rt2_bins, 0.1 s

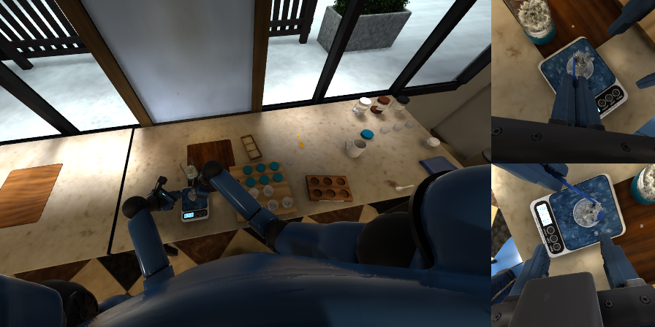R 460 139 160, 7 41 -91, 98 -18 0, 66. L 467 231 163, 48 -37 -80, -69 -72 -8, 6. Base. Head -10 57. Camera 99 -12 922, 53 -10 -84, -18 -98 0

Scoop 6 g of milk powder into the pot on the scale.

0 128 128 128 128 128 128 76 126 131 124 117 118 129 255 128 128 128 128 128
